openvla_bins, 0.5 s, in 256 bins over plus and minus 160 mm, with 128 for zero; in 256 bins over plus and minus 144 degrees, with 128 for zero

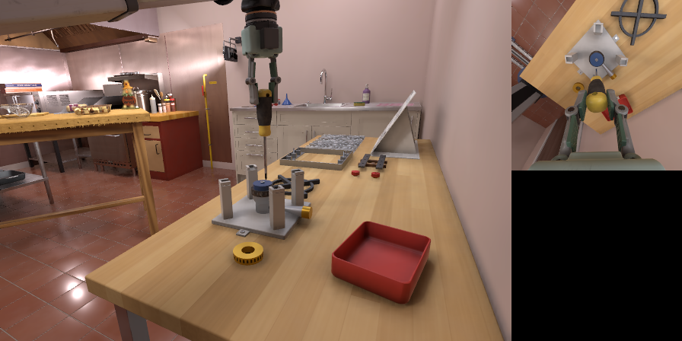R 17 -160 604, 4 96 29, 92 -15 36, 32. Base. Camera 311, -4 -96 -28

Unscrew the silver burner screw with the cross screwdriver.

122 129 147 127 108 122 1 128 128 128
